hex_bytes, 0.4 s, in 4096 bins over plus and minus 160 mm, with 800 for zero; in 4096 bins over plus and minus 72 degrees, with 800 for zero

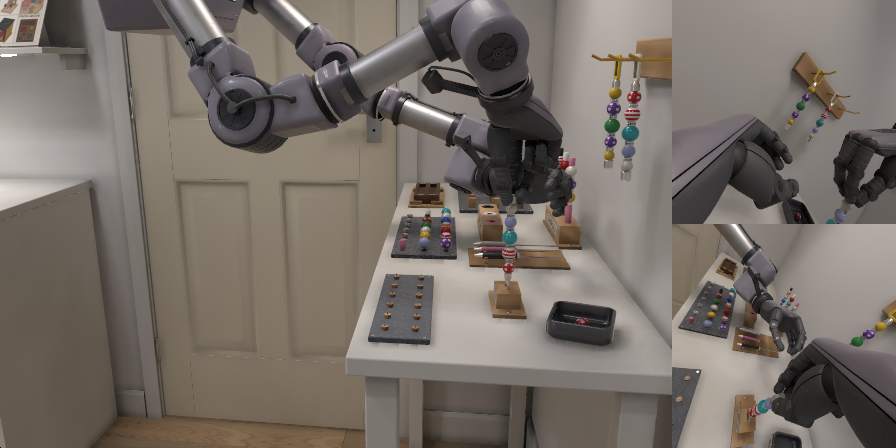R 229 177 819, -1 100 -1, 66 1 75, 4, tips 15 36 124, 21 55 125, 5 55 125, -11 40 60, -27 38 55. L 296 196 917, -17 19 -97, -93 29 22, 21, tips 15 -29 125, 22 -65 126, 5 -65 125, -12 -65 122, -32 -65 109. Base. Camera 338, -1 25 97, 100 2 0

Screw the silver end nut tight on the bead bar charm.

80180B7FF800808D50FFF8048177F88007EF7F98007F77F27FF80C7E77FF80F7E0800800800800800800C99800800800800800800800800800800800800800800800800800800
